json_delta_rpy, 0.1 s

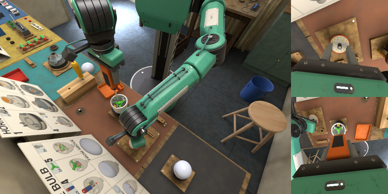R 703 37 289, -1 1 -100, -23 -97 -1, 42. L 805 180 49, 1 0 -100, -70 -72 0, 40. Base. Camera 958 278 657, -52 -21 -83, -43 90 3

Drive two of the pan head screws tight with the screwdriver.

{"right": {"grip": 0.29}}
